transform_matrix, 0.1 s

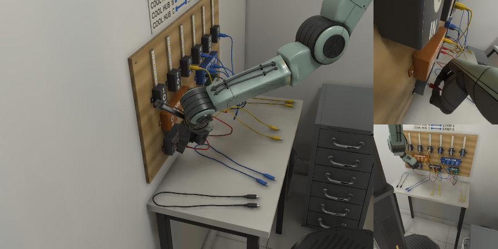R 467 399 105, 30 20 -93, 34 -94 -9, 0, tips 22 44 128, 25 68 131, 8 54 75, -14 52 67. Base. Camera -223 1052 780, 61 -59 -53, -72 -69 -6
matrix: 0.890 0.343 0.301 0.467 0.294 -0.936 0.195 0.399 0.349 -0.085 -0.933 0.105; gripper: 0.000; thumb: 0.022 0.044 0.128; index: 0.025 0.068 0.131; middle: 0.008 0.054 0.075; ring: -0.014 0.052 0.067
base: 0.000 0.000 0.000

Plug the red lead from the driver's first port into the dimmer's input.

matrix: 0.889 0.343 0.302 0.474 0.294 -0.935 0.197 0.403 0.350 -0.087 -0.933 0.106; thumb: 0.025 0.057 0.121; index: 0.027 0.055 0.123
